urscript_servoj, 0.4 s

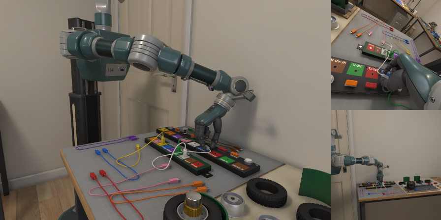R joints 86 1 -114 42 -84 107 -6, 603 -73 33, 7 -7 -100, -67 -74 0, 6, tips 15 32 124, 16 62 126, 6 44 75, -10 40 66, -22 39 59. Torso joints 640. Base. Camera 810 -708 293, -50 84 -21, 86 52 3
servoj([1.5016, 0.0131, -1.9936, 0.7382, -1.4709, 1.8691, -0.1107])
rq_move(239)
set_thumb([0.015, 0.032, 0.124])
set_index([0.016, 0.062, 0.126])
set_middle([0.006, 0.044, 0.075])
set_ring([-0.010, 0.040, 0.066])
set_little([-0.022, 0.039, 0.059])
set_torso([0.640])
set_base([0.000, 0.000, 0.0000])

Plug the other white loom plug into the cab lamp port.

servoj([1.5003, 0.0122, -1.9939, 0.7350, -1.4713, 1.8676, -0.1127])
rq_move(254)
set_thumb([0.015, 0.038, 0.124])
set_index([0.017, 0.053, 0.125])
set_little([-0.021, 0.039, 0.059])
set_base([0.000, 0.000, 0.0004])
